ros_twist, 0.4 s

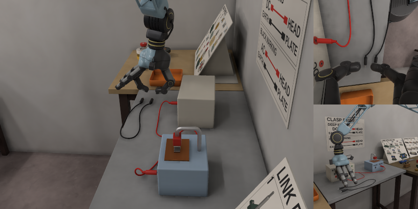R 635 394 53, -14 3 -99, -93 33 14, 24, tips 0 -25 158, 30 125 157, 0 23 160, -30 125 157. Camera 502 -650 547, 13 88 -46, 99 -17 -5

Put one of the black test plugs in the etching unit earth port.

twist: {linear: {x: -0.007, y: 0.008, z: -0.070}, angular: {x: 0.00, y: 0.00, z: 0.00}}
gripper: {position: 0.024}
thumb: {thumb_x: 0.000, thumb_y: 0.000, thumb_z: 0.000}
index: {index_x: 0.000, index_y: 0.000, index_z: 0.000}
middle: {middle_x: 0.000, middle_y: 0.000, middle_z: 0.000}
ring: {ring_x: 0.000, ring_y: 0.000, ring_z: 0.000}
